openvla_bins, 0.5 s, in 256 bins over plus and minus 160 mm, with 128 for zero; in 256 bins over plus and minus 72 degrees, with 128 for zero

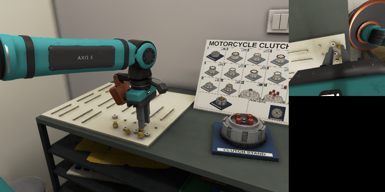R -1 84 816, 7 93 37, -48 35 -80, 23. Camera 1312, -6 -93 -37

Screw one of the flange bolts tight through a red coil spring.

125 132 130 128 128 128 54
